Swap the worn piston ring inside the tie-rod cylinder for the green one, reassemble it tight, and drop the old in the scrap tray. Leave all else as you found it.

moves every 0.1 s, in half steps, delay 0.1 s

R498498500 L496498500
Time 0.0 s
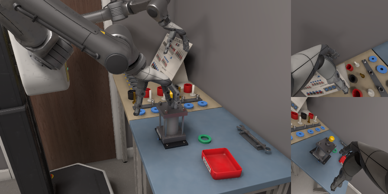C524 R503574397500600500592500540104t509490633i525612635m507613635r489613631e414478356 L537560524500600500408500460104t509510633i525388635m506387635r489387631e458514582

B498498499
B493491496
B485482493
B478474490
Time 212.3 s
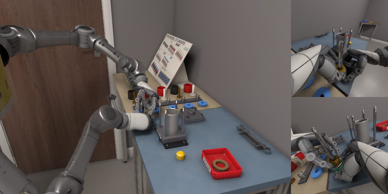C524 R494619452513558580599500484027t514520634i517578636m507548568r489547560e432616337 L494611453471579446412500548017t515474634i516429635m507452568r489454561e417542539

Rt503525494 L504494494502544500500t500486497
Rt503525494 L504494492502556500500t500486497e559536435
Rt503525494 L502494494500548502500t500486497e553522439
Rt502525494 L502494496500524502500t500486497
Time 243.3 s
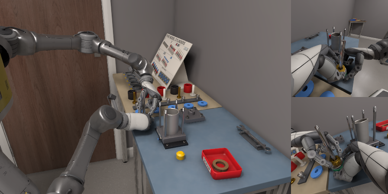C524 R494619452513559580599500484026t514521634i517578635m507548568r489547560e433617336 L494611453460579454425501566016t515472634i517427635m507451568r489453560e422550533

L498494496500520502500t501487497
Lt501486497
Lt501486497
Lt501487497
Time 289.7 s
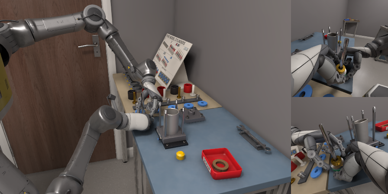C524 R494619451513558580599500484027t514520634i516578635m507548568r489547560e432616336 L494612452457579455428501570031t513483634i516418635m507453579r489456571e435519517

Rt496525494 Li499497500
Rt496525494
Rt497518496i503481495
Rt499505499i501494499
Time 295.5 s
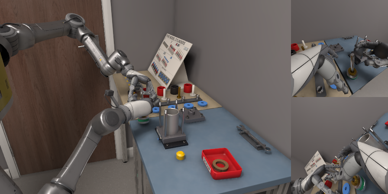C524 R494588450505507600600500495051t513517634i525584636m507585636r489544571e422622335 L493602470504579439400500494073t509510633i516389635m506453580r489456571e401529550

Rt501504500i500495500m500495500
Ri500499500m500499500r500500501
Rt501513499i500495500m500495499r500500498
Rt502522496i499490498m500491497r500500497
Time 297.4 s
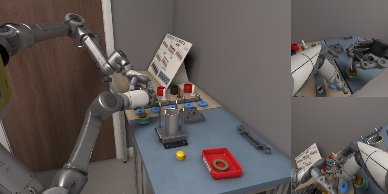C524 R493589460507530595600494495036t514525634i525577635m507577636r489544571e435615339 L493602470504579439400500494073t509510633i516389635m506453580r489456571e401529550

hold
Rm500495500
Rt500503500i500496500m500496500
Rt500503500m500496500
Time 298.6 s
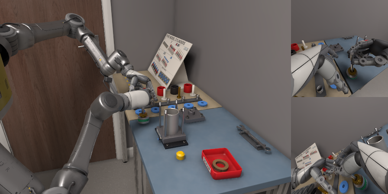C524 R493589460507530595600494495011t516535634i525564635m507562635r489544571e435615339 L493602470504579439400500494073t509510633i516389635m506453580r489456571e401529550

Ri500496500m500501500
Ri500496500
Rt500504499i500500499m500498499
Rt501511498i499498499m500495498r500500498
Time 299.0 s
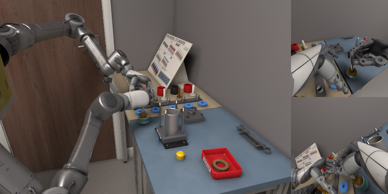C524 R493589460507530595600494495011t516534634i525560636m507562636r489544571e435615339 L493602470504579439400500494073t509510633i516389635m506453580r489456571e401529550

Rt502517495i499495497m500492496r500500497
Rt502517494i498492497m499492496r500500497
Rt501516495i498491497m499491496r500500497
Rt501515495r500500497
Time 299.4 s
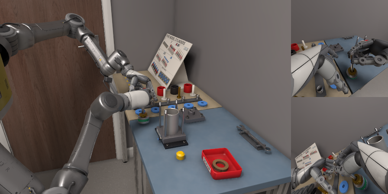C524 R493590460507530595600494495007t516537634i525561635m507561635r489544569e435615339 L493602470504579439400500494073t509510633i516389635m506453580r489456571e401529550

Rt501515495r500500497
R500496494504500502500t501516495i499492497r500500497
R500496490508500502500t501516495r500501497
R499496486510500501500t501516495r500501497
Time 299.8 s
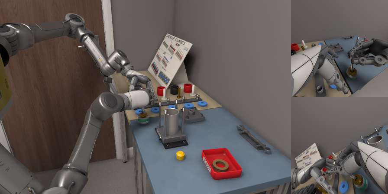C524 R493589459507529595600494495007t516537634i525560635m507560635r489544565e435615339 L493602470504579439400500494073t509510633i516389635m506453580r489456571e401529550

R499496484510500501500t501516495r500501497
R501496484512500501500t501516495
R501496484514500501500t501516495r500501498
R501496482514500503500t501516495m500493497
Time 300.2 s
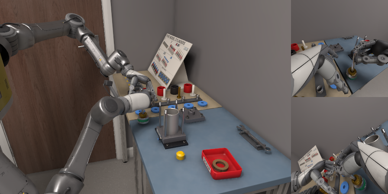C524 R494589457506522597600496494007t516537634i525560635m507560635r489545562e431617338 L493602470504579439400500494073t509510633i516389635m506453580r489456571e401529550

R501498482512500503500t501516495r499501499
R501498484512500501500t501516495
R501496484512500501500t501516494
R501496486510500501500t501516494r500501500
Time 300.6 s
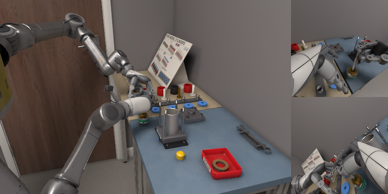C524 R494589453506513599600498494007t516537634i525560635m507560635r489546560e426620337 L493602470504579439400500494073t509510633i516389635m506453580r489456571e401529550

R499498488508500502500t501516495
Rt500516495m499492496
R498496496502500500500t500516495
Rt500516495
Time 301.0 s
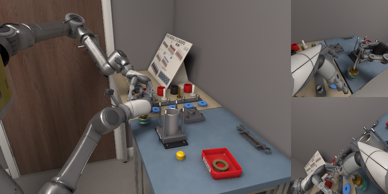C524 R494588451506507600600500494007t516536634i525560635m507560635r489547560e423622336 L493602470504579439400500494073t509510633i516389635m506453580r489456571e401529550

R498498498t500516495
Rt500517495
Rt500517495i499493498
Rt500516495
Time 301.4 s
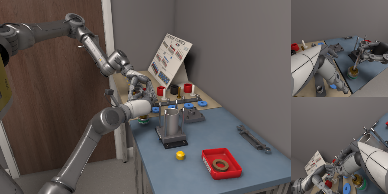C524 R494588451506507600600500494007t516536634i525560635m507560635r489547560e422622336 L493602470504579439400500494073t509510633i516389635m506453580r489456571e401529550

Rt500516494
R498494498t500516495 L500496498
R498480498t500516495 L512486499504500500500
R498464498t500516495 L528474503510500500500
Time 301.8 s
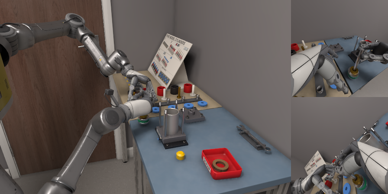C524 R494588451506507600600500494007t516537634i526560635m507560635r489547560e422622336 L493602470504579439400500494073t509510633i516389635m506453580r489456571e401529550

R500440496t500516495e544474496 L546460504514500501500
R500418496t500517495e560464495 L558450505518498501500
R504406492t500517495m499493497e566458495 L562444507522498501500
R511406483t500516495e568452491 L558446507522500501500
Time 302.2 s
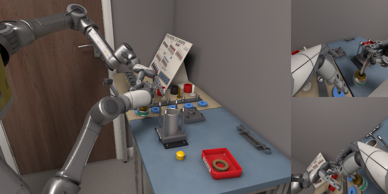C524 R495576451506507600600500494007t516536634i526560635m507560635r489547560e430617336 L503595471503584446400500494073t509510633i516389635m506453580r489456571e409516543

R523406471t500516495e567444479 L546454506516500501500
R536410460t500516494i498493497e566436467 L532468502512498499500e528454455
R549422445t500516494e558432449 L516482501e515482477
R561442435t500516495e541434436 L502494500504500500500e509496490
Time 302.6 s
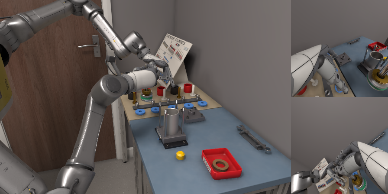C524 R500557446506507600600500494007t516537634i525560635m506560635r489547560e445606331 L514586473503590456400500494073t509510633i516389635m506453580r489456571e417499531

R567466429t500516495e523444431 Le506500494
R565486429t500516495i499492497e509458435
R555496437t500516494e503468448
R544500452t500516494e500474460
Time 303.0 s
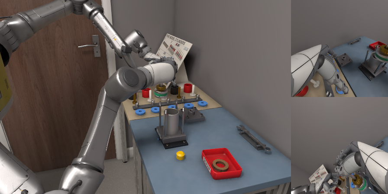C524 R514549431505507600600500495007t516537634i525560635m506560635r489547560e450594317 L514585473503591458400500494073t509510633i516389635m506453580r489456571e417498530

R528520469t500516494e493494476
R515540481t500516495e484514491
R506546492t499516495e480526501
R500536498t499516495e484522507
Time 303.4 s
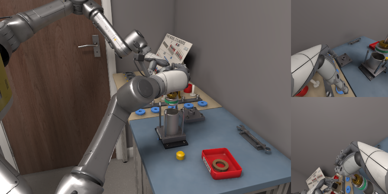C524 R521554424505507600600500495007t516537634i525560635m506560635r489547560e448592310 L514585473503591458400500494073t509510633i516389635m506453580r489456571e417498530

R498520500t499516495e492514506
Rt499516495i499493497e498504504
Rt499516495
Rt499516494
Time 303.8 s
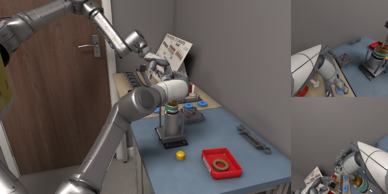C524 R522559423505507600600500495007t516536634i525560635m506560635r489547560e446595311 L514585473503591458400500494073t509510633i516389635m506453580r489456571e417498530

R496498500t499516495
Rt499516495
Rt499516495
R496496500t499516495 L496498500
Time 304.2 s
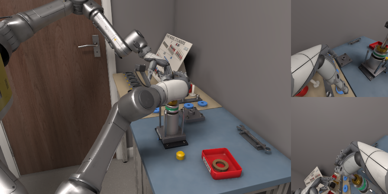C524 R522560423506507600600500494007t516536634i526560635m506560635r489547560e446595311 L514585473503591458400500494073t509510633i516389635m506453580r489456571e417498530

Rt499516495
Rt499516495
Rt499516495
Rt499516495
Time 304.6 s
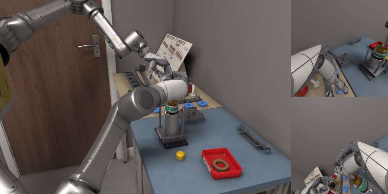C524 R521559424506507600600500494007t516536634i526560635m506560635r489547560e446595311 L514585474503591458400500494073t509510633i516389635m506453580r489456571e417498530

Rt499516495 Li501498500m500500501
Rt499516495 Li503498500m500499513r500501506
Rt499516495 Li506499500m499485537r499498528
Rt499516495 Li507500500m499461550r498477552
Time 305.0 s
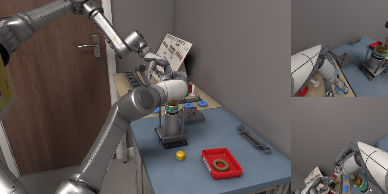C524 R521559424506507600600500494007t516536634i526560635m506560635r489547560e446595311 L514585474503591458400500494073t509510633i518387634m507454587r490457574e417498530

Rt499516495 Li506500500m500438540r496438553
Rt499516495 Lm501455519r500438533
Rt499516494 Lm501473503
Rt499516494 Lm501488500r502481499
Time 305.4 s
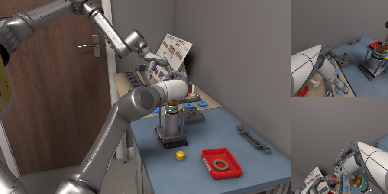C524 R521559424506507600600500494007t516536634i526560635m506560635r489547560e446595311 L514585474503591458400500494099t509510633i524392636m506397635r487400633e417498530

Rt499516495 Lr501491499
Rt499516495 Lr500494499
Rt498516495 Lm500499500
R498500500t498516495
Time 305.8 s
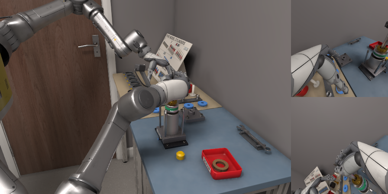C524 R521559424506507600600500494007t516536634i526560635m506560635r489547560e446595311 L514585474503591458400500494104t509510633i525393636m507387635r489387632e417498530

R498502502t498516495
Rt498516495
R496502500t498516495m500492496
R496502500t498516495
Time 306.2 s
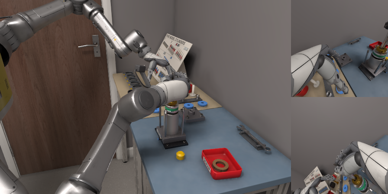C524 R521560424506507600600500494007t516536634i526560635m506560635r489547560e445596311 L514585474503591458400500494104t509510633i525393636m507387635r488387632e417498530

R498502500t498516495
R498502500t498516495
R498504500t498516495
R498504500t498516495
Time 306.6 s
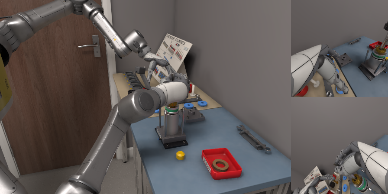C524 R521561424506507600600500494007t516536634i526559635m507559635r489547560e445596312 L514585474503591458400500494104t509510633i525393636m507387635r488387632e417498530

R498504500t498516495
R496504500t498516495
R496502498t498516495
R498500498t498516495
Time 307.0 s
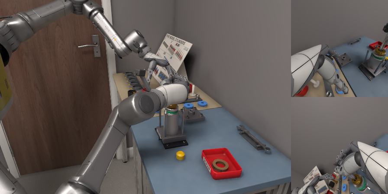C524 R521563424506507600600500494007t516536634i526559635m507559635r489547560e444597312 L514585474503591458400500494104t509510633i525393636m507387635r488387632e417498530

Rt498516495
Rt498516495
Rt498516495
Rt498516495
Rt498517495
Rt498517495
R498494500t498516495
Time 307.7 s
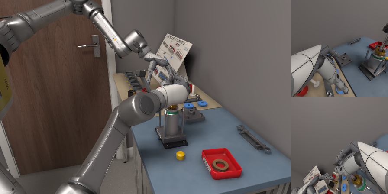C524 R521563424506507600600500494007t516536634i526560635m507559635r489547560e444598312 L514585474503591458400500494104t509510633i525393636m507387635r488387632e417498530

Rt498516494
Rt498517494
Rt498517494
Rt498516495
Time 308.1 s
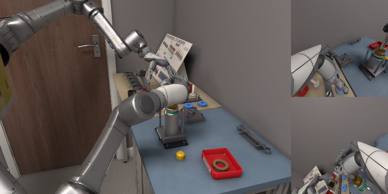C524 R522563424506507600600500494007t516536634i526560635m507559635r489547560e444597312 L514585474503591458400500494104t509510633i525393636m507387635r488387632e417498530

R496502500t498516495
R494510502498500498500t498516495
R494516502496500496500t498517494
R494516502496500496500t498517494i498494498
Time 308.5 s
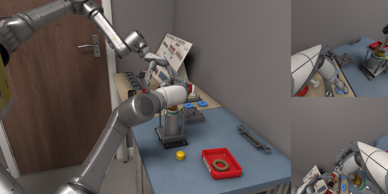C524 R521565424506508600600499494007t516536634i526559635m507559635r489547560e443598312 L514585474503591458400500494104t509510633i525393636m507387635r488387632e417498530

R494524502t499517494
R496536502t498516495
R498546500t498516494e484520505
R498552500t498516494e482520505
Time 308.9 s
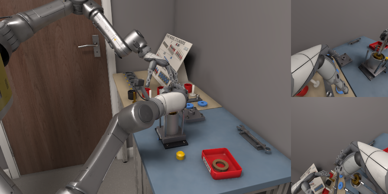C524 R521572425506510599600497494007t516537634i525560635m507560635r489547560e441601313 L514585474503591458400500494104t509510633i525393636m507387635r488387632e417498530

R498548500t498516494
R498532500t498516495
R496518498t499508498i500497499m499496498
Rt500500501i500499500m500499500
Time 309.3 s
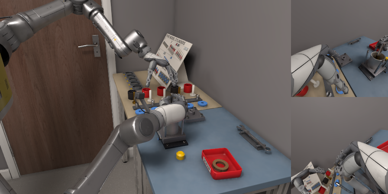C524 R521581425506510599600497494007t516536634i525560635m507560635r489547560e437605314 L514585474503591458400500494104t509510633i525393636m507387635r488387632e417498530

R498500500t500499500i500501500m500501500
hold
Rt500500499i500501499m500501499
Rt500499500i500502500m500501500
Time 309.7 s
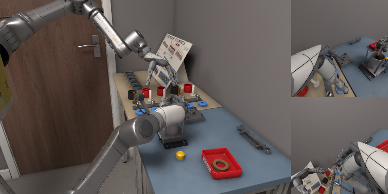C524 R521582425506509599600498494010t516535634i525561635m507561635r489547560e436606314 L514585474503591458400500494104t509510633i525393636m507387635r488387632e417498530

Rt499495500i500505500m500506500
Rt499491500i500510501m500511501r500498505
Rt498490500i500512500m500513500r500499505
Rt499494500r500499506
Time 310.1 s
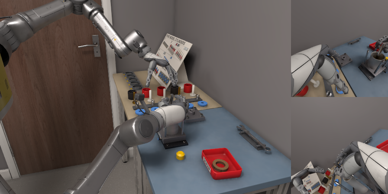C524 R521582425506510599600498494024t515529634i525568635m507569635r489546563e436606314 L514585474503591458400500494104t509510633i525393636m507387635r488387632e417498530

Rt500499500r500499506
hold
R497496486r501498504 L508504494504498500500
R496494462 L527516487510496501500
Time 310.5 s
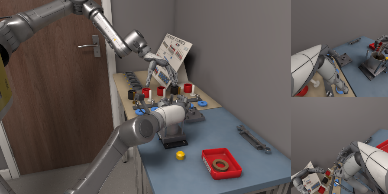C524 R521582425506510599600498495034t514526634i525575635m507576635r489544570e436606314 L514585474503591458400500493104t509510633i525393636m507387635r488387632e417498530

R493492442492502500500r500499501 L551528475520492503500
R489490434478504503500 L572536466528488505500
R485486441468504504500 L584542462532486504500e587528394
R484486457464504506500 L588544462534486502500e581562402
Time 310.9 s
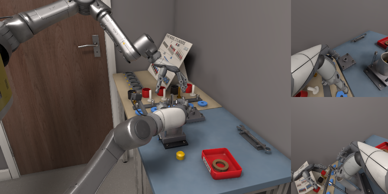C524 R519580413508520598600498492033t515526634i525575635m507576635r489543571e435600303 L527592469502596473401499487104t509510633i525393636m507387635r488387632e429498517

R485488471462504506500 L582548466532486502500e573572398
R485488479462504506500 L580546468532488502500e566572383
R485486479462504506500 L561542473526490503500
R485488477460504504500 L531538482514494499500
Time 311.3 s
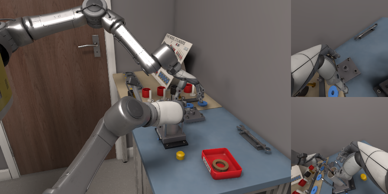C524 R517580406510546588599500489033t515526634i525575635m507576635r489543571e441582291 L545603462500600495402499478104t509510633i525393636m507387635r488387631e444511495

R485488479460502504500e535412486 L510528496506496498500
R483486481462502506500e534416494
R485486481462504506500e532426502 L498502502502500498500
R485488479462504506500e530434508
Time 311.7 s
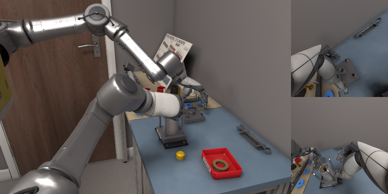C524 R514578400510569572599500486033t515526634i525575635m507576635r489543571e447564287 L548608461500600500403500476104t509510633i525393636m507387635r488387631e448518487

R487490479462504506500e531442516
R487490481462504506500e531446520
R487492485466504506500
R489494489474504503500
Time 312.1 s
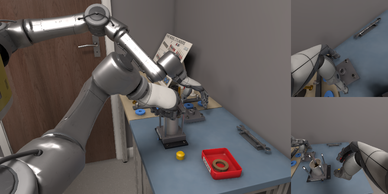C524 R511578394509586551598500482033t515526634i525575635m507576635r489543571e453551288 L548608461500600500403500476104t509510633i525393636m507387635r488387631e448518486

R492494494484502503500
hold
hold
hold
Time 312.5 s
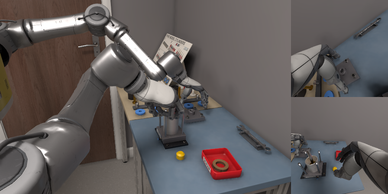C524 R510577392508590542598500480033t515526634i525575635m507576635r489543571e456547291 L548608461500600500403500476104t509510633i525393636m507387635r488387631e448518486

hold
hold
hold
R498498502 L496498502
L496498504
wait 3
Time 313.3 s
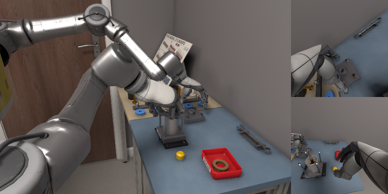C524 R510577392508590542598500481033t515526634i525575635m507576635r489543571e456547291 L548608461500600500403500476104t509510633i525393636m507387635r488387631e448518487

Rt500499500i500502501m500499500
Rt498491502i499511503m499492496
Rt497479502i496524502m498479477
Rt495470500i495531499m499473457
Rt496473497i494526496m501481454
Ri494514497m501494472
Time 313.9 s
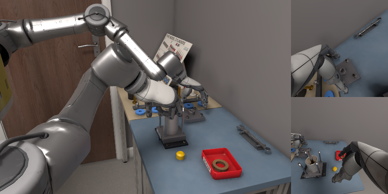C524 R510577392508590542598500481059t510501636i521603637m506550603r489543571e456547291 L548608461500600500403500476104t509510633i525393636m507387635r488387631e448518487

Rt499493498m501498490
Rm500500495
hold
hold
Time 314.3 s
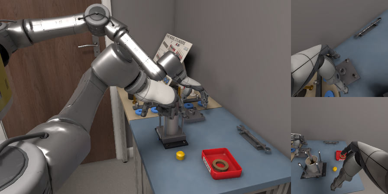C524 R510577392508590542598500481073t509490633i516612634m507547582r489543571e456547291 L548608461500600500403500476104t509510633i525393636m507387635r488387631e448518487

hold
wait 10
L496520500
L496542498
L496548500
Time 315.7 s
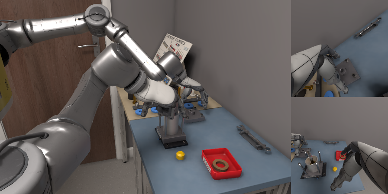C524 R510577392508590542598500481073t509490633i516612634m506547581r489543571e456547291 L548610461500600500403500476104t509510633i525393636m507387635r488387631e448519487

L498540502
L496522500
L496506500
hold
